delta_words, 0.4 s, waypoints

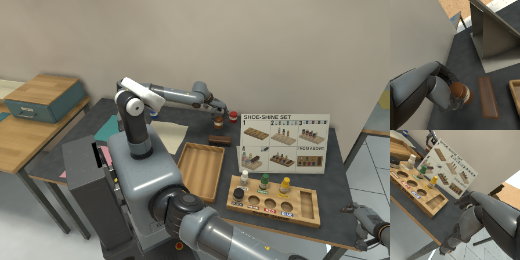R 510 818 410, 2 98 17, 7 -17 98, 96, tips 17 -13 122, 29 106 123, 6 107 125, -18 107 121. L 104 848 1067, 0 100 -1, -96 -1 -30, 38, tips 17 -19 124, 26 -74 125, 6 -73 125, -13 -42 57. Base. Camera 994, -2 66 75, 100 3 0

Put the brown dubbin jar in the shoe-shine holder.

R right 1 down 1 tipaway 0t500500500 L left 23 up 10 near 154 ccw 7 close 15t501484497i499509498m500508498r500501500 B500500500
